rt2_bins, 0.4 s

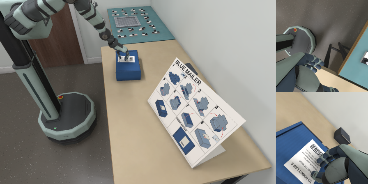R 562 -163 882, -1 8 -100, 98 -18 -2, 20, tips 13 23 104, 17 56 105, 4 56 106, -10 56 102. L 450 275 921, 78 -31 -55, 58 0 82, 60, tips 12 -3 105, 18 -76 105, 3 -75 106, -11 -76 102. Base. Camera 468 -1111 1511, 14 69 -71, 98 -20 1

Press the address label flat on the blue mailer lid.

0 165 122 125 128 128 128 192 128 128 128 128 128 128 128 128 128 128 128 128 128 128 128 128 128 128 64 128 128 128 128 128 128 128 128 128 128 128 128 128 128 128
